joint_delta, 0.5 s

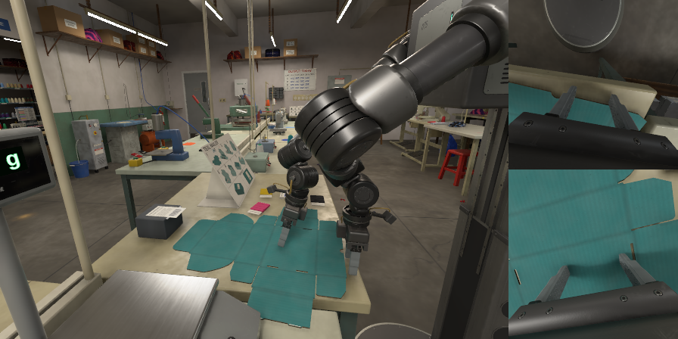R joints 52 -5 -92 58 -59 -46 144, 490 26 17, 26 -2 -97, -6 -100 0, 92. L joints 59 17 -120 106 -59 -40 -4, 298 137 19, 2 0 -100, 1 100 0, 60. Torso joints 917. Base. Camera 418 744 454, 22 -93 -28, -98 -22 -3

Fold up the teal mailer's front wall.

R494496492483513505487501 L492502500482518502478500 T499 B500500500
